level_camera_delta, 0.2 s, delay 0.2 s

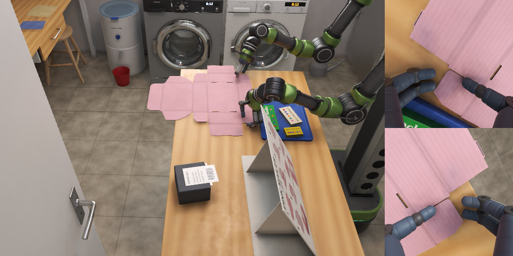R 233 1020 1455, -20 98 6, 47 5 88, 40, tips 0 -29 129, 12 28 130, -12 28 130. L 231 1021 1106, -21 98 -5, -46 -5 89, 40, tips 0 29 129, 12 -28 130, -12 -28 130. Base. Camera 1025, 0 69 72, 100 0 0

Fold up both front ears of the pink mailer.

R501503487500500500501t500500500i500500500m500500500 L500502514500500500501t500500500i500500500m500500500 B500500500
